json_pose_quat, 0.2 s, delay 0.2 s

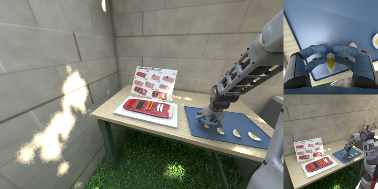R 753 -233 40, 28 -20 -94, -58 -82 0, 13, tips 18 -17 129, 18 12 128, -18 17 130, -18 -18 130. Base. Camera 333 186 460, 89 -4 -46, -4 -100 0
{"arm": {"position": [0.753, -0.233, 0.040], "rotation": [0.053, 0.939, -0.298, 0.163], "gripper": 0.013, "thumb": [0.018, -0.017, 0.129], "index": [0.018, 0.012, 0.128], "middle": [-0.018, 0.017, 0.130], "ring": [-0.018, -0.018, 0.130]}, "base": [0.000, 0.000, 0.000]}

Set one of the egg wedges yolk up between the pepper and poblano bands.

{"arm": {"position": [0.753, -0.233, 0.052], "rotation": [0.052, 0.939, -0.298, 0.163], "middle": [-0.018, 0.012, 0.128], "ring": [-0.018, -0.012, 0.128]}}
